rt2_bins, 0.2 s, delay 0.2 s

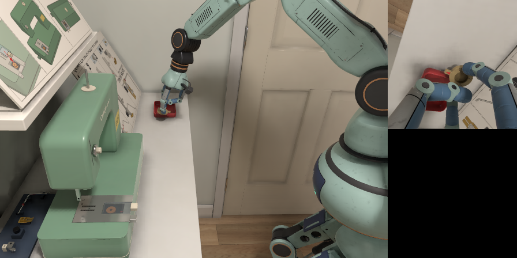R 582 -144 58, 21 10 -97, 92 32 23, 30, tips 0 19 120, 22 13 150, -21 12 149. Base. Camera 226 793 576, 22 -83 -52, -96 -29 5

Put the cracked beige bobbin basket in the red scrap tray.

0 134 111 126 128 128 128 228 128 128 128 128 128 128 128 128 128 128 128 128
